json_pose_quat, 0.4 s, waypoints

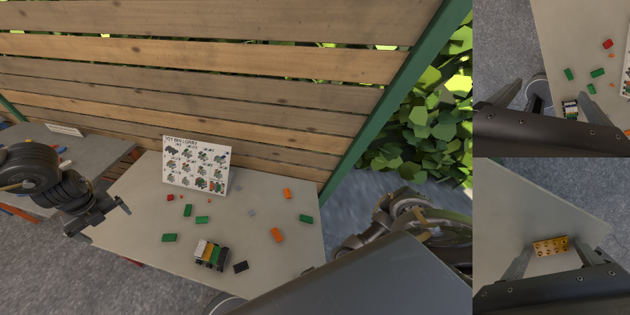R 107 -322 13, 0 -1 -100, -100 -8 0, 84. L 473 295 294, 0 0 -100, 52 -85 0, 110. Base. Camera 127 -27 816, 68 -24 -70, -33 -94 0
{"right": {"position": [0.107, -0.322, 0.013], "rotation": [0.001, 0.735, -0.678, 0.003], "gripper": 0.084}, "left": {"position": [0.473, 0.295, 0.294], "rotation": [0.002, -0.962, -0.273, 0.000], "gripper": 0.110}, "base": [0.000, 0.000, 0.000]}

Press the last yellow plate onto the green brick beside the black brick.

{"right": {"gripper": 0.052}}
